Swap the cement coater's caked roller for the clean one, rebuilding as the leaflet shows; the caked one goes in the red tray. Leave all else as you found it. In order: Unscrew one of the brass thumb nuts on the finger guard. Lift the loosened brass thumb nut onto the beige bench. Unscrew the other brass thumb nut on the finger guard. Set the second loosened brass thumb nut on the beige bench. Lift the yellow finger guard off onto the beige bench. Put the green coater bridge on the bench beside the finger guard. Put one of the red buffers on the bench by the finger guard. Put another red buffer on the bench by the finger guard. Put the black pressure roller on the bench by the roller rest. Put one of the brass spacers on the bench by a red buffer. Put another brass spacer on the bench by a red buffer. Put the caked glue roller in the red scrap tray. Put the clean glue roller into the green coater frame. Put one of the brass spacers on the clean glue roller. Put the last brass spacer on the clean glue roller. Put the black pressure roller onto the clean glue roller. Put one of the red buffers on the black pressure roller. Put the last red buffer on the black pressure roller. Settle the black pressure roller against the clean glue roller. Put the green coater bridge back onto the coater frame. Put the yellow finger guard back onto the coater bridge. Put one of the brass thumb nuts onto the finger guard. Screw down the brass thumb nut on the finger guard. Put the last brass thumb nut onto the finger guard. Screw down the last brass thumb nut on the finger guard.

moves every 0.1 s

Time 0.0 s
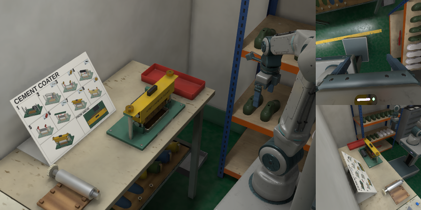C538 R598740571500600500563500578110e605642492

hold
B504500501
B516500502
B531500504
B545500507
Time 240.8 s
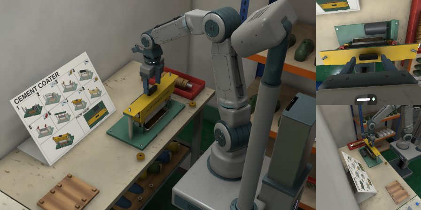C538 R490747602499600501555499583076e544647546

R498473487500492500500
R495482473500484499500
R492490460500476499500
R490498450500470500500
R489503446499468500470
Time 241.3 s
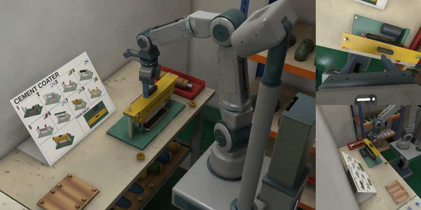C538 R486741583499600501519499598076e548644534

R489506444499467499500
R489508444500466499500
R490512445500466500500
R491517447499468500500
R491527455499473500500
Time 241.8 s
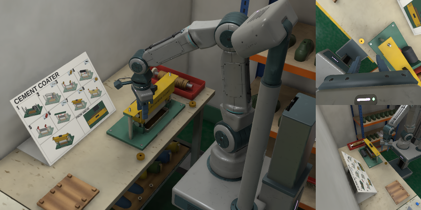C538 R480748554500600501460499592046e550643526

R492537464499478500500
R495547478499486500500
R498553489500494500500
R500554497
R500550499
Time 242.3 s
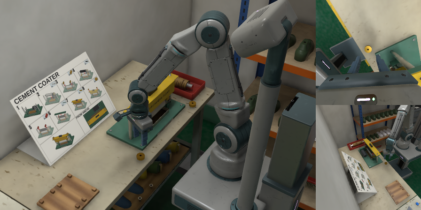C538 R478771546500600501445500584046e536647537

R500539500499500501500
R500527500
R500513500
hold
hold
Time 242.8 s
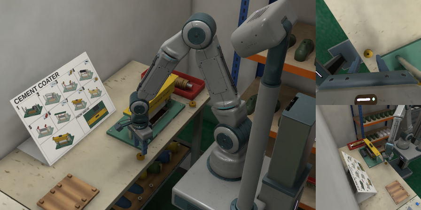C538 R478784546500600500445500584046e527652544

hold
R500500500
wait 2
R500508500
R500516500
R500521500
R500521499
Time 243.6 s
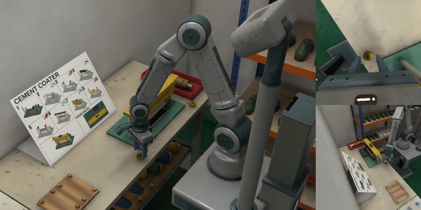C538 R477789546500600500445500584046e522654545

R500518499
R500513500
hold
hold
R500500500
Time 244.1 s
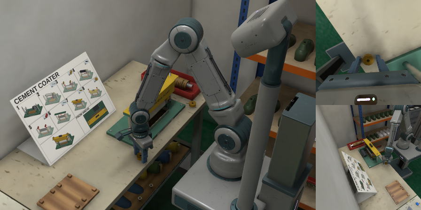C538 R478795546500600500445500584046e517657546

R500500500500500500478
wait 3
R500500500500500500492
hold
hold
R500487500
